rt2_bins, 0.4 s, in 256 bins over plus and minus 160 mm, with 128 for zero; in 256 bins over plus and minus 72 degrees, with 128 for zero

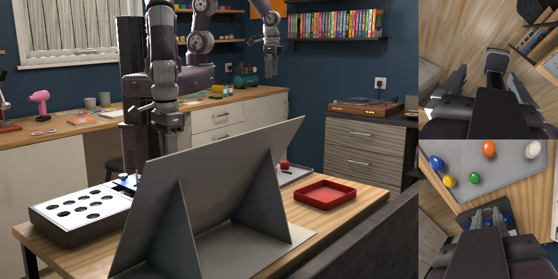R 260 -588 942, 0 0 -100, 80 -60 0, 23. L 380 189 1087, 0 0 -100, 0 -100 0, 94. Base. Camera 736 -1547 1263, -34 91 -25, 94 34 -3

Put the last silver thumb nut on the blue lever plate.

0 124 68 120 128 129 182 255 128 128 128 128 128 128 0 128 128 128
